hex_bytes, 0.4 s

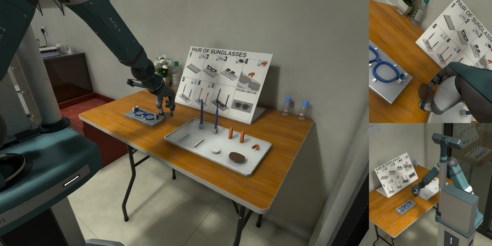R -79 371 768, 0 100 0, 62 0 79, 21, tips 15 22 124, 15 72 125, 6 44 63. Base. Camera 433, -1 48 88, 100 2 0

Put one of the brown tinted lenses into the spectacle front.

800800800800800800F1B8008008008008008008008008003718007FE
